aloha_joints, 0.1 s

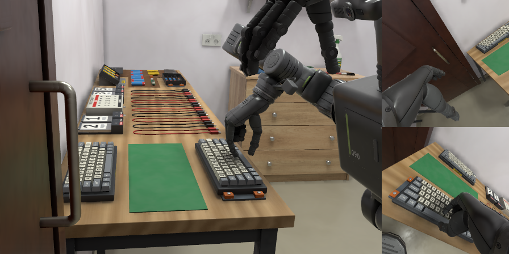R joints 135 37 -94 136 86 -88 102, 390 -93 54, -10 1 -100, 99 -6 -10, 12, tips 15 27 124, 15 65 126, 7 44 71, -10 40 64, -22 40 57. L joints 152 55 -83 92 97 -106 39, 462 299 320, 0 0 -100, -100 0 0, 96, tips 15 12 123, 21 -106 124, 4 -106 125, -13 -107 122, -28 -104 102. Torso joints 129. Base. Camera 678 793 387, -17 -94 -29, -99 16 4
[2.660, 0.959, -1.444, 1.613, 1.697, -1.848, 0.679, 1.00, 0.015, 0.012, 0.123, 0.021, -0.106, 0.124, 0.004, -0.106, 0.125, -0.013, -0.107, 0.122, -0.028, -0.104, 0.102, 2.354, 0.653, -1.649, 2.378, 1.500, -1.544, 1.779, 0.13, 0.015, 0.027, 0.124, 0.015, 0.065, 0.126, 0.007, 0.044, 0.071, -0.010, 0.040, 0.064, -0.022, 0.040, 0.057, 0.129, 0.000, 0.000, 0.000]

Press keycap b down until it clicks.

[2.660, 0.958, -1.445, 1.611, 1.696, -1.847, 0.678, 1.00, 0.015, 0.012, 0.123, 0.021, -0.106, 0.124, 0.004, -0.106, 0.125, -0.013, -0.107, 0.122, -0.028, -0.104, 0.102, 2.322, 0.649, -1.674, 2.395, 1.451, -1.534, 1.803, 0.13, 0.015, 0.028, 0.124, 0.015, 0.064, 0.126, 0.007, 0.044, 0.073, -0.010, 0.040, 0.066, -0.021, 0.040, 0.058, 0.129, 0.000, 0.000, 0.000]
